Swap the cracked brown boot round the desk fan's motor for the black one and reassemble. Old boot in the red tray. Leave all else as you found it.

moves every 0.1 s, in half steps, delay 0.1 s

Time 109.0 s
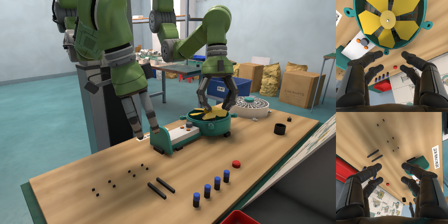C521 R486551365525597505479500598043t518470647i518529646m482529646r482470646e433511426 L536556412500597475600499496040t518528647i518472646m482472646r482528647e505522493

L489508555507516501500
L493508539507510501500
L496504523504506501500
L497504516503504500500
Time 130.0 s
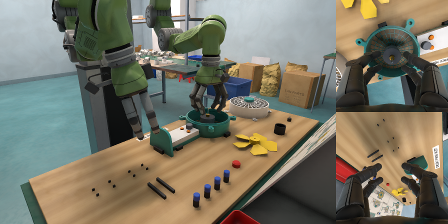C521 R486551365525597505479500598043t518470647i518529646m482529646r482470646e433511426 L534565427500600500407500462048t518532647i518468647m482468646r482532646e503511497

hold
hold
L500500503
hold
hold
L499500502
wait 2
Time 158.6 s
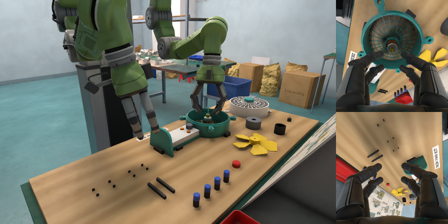C521 R486551365525597505479500598043t518470647i518529646m482529646r482470646e433511426 L533564422494599484595501469037t519527647i518473647m482474647r482526646e502520499

hold
L500500503
hold
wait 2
L499504502498500499500
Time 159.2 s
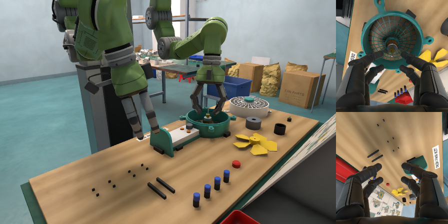C521 R486551365525597505479500598043t518470647i518529646m482529646r482470646e433511426 L533564422494599484595501469037t519527647i518473647m482474647r482526646e502520499

L499510502
L499518502
L500524503
L502524501
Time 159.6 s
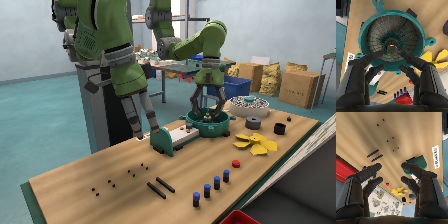C521 R486551365525597505479500598043t518470647i518529646m482529646r482470646e433511426 L533568422495598484595500469037t519527647i518473647m482474647r482526646e502521500

L502522501t500497500i500503500m500503500r500497500
L499514502t500494500i500505500m500505500r500495500
L497508503i500505500m500505500
L499502502t500495500i500505500m500505500r500495500
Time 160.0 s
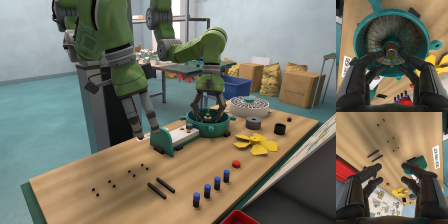C521 R486551365525597505479500598043t518470647i518529646m482529646r482470646e433511426 L533572422495598483595500469028t519522647i518477647m482478647r482522646e502522501

Lt500498499i500503499m500503499r500498499
Lt500494497i500508497m500508497r500492497
Lt500494498r500493498
Li500508498m500506499r500494499
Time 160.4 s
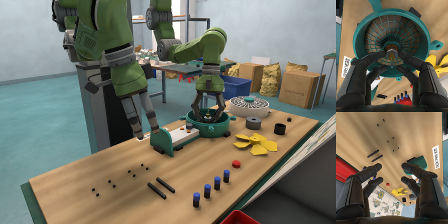C521 R486551365525597505479500598043t518470647i518529646m482529646r482470646e433511426 L533572422495598483595500469024t519519646i518480646m482485644r482516644e502522501

Lt500494499i500509498m500505499r500496499
L499494502t500493498i500511497m500505499r500495499
L499490502t500492497i500513496m500505498r500495498
L500480503t500492498i500511497m500503499r500497499
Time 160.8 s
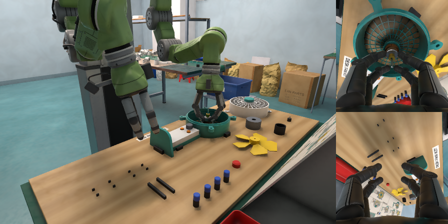C521 R486551365525597505479500598043t518470647i518529646m482529646r482470646e433511426 L533571422495598483595500469022t519519646i518480646m482490643r482510643e502522501

L500468503t500496499i500505499m500495502r500505502
L499458502
L499454502i500505499
L499464502t500497499i500504499m500497501r500503501
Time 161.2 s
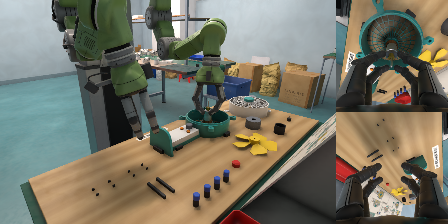C521 R486551365525597505479500598043t518470647i518529646m482529646r482470646e433511426 L533563422495598483595500469023t519519647i518480647m482486645r482514645e502520500

L499476502m500498501r500502501
L499486502t500498500i500504499
L499492502
L499496502m500499500r500501500
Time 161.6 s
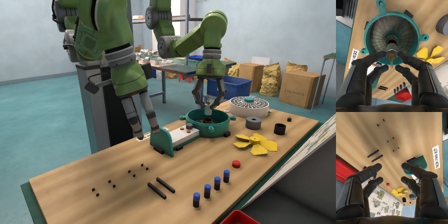C521 R486551365525597505479500598043t518470647i518529646m482529646r482470646e433511426 L533559422495598483595500469024t519519647i518480647m482485646r482516646e502518499

L500496503i500503499
Lm500498500r500502500
L499498502
L499498502t500498499i500502499
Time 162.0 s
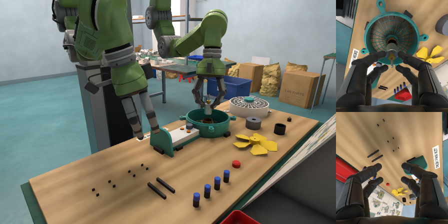C521 R486551365525597505479500598043t518470647i518529646m482529646r482470646e433511426 L533559422495598483595500469024t519519647i518479647m482483646r482518646e502518499

hold
hold
R509500514500506497500 L517498496t500496499i500506499m500502500r500498500
R523504528500512494500 L538498491t500494498i500509497m500505498r500495498
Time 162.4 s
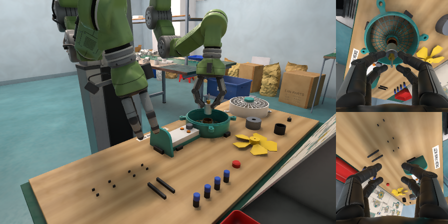C521 R487551366526596505480500598043t518470647i518529646m482529646r482470646e433511427 L535559422495598483595500469024t519519647i518479647m482483646r482518646e503518498

R541508550501520493500 L567498482m500506498r500494498
R555512567501528490500 L592498474t500495498i500507498m500503499r500497499
R565514578501532487500 L609496470t500496499i500505499m500499501r500501501
R568514584500534484500 L613498469t500497499i500504499m500497501r500503501
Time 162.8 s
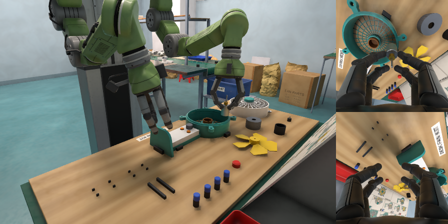C521 R499554379533594499500501600043t518470647i518529646m482529646r482470646e430517436 L553559417494598484595501469023t519519647i518480647m482487645r482514645e513515487

R568514586499536483500 L614500467t500498499i500504499m500497501r500503501
R569516588498536485500 L613502469i500503499
R569514588498534485500 L603506471m500498500r500502500
R569516588496534483500 L592510474t500496499i500505499m500500499r500500499
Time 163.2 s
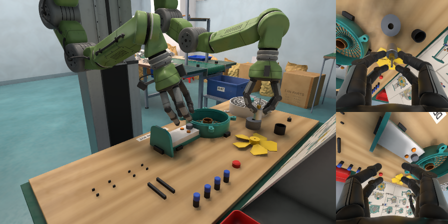C521 R515557398541590487527501596043t518470647i518529646m482529646r482470646e425522443 L578561410493598484595501469024t519519647i518479647m482484646r482516646e529508475

R568516586496534483500 L567508482t500495499i500508498m500503499r500497499
R568514586495534485500 L542504489t500493498i500511497m500506499r500494499
R562512581495532488500 L521502494t500492497i500511496m500506498r500494498
R553510570495528488500 L511500496t500493498i500509497m500503499r500497499
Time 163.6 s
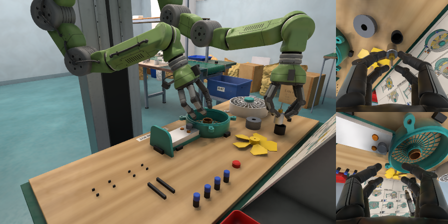C521 R529561416545585472551501586043t518470647i518529646m482529646r482470646e427525443 L589562406494598484595501469022t519519647i518480647m482489644r482512644e537504471

R537508551495520490500 L506500500t500495499i500507498m500498501r500502501
R523504531497512495500 L503498500t500496499i500505499m500496502r500504502
R514502518500506497500 L501498498t500497499i500504499m500495502r500505502
R506502511500504497500 Li500503499m500496501r500504501
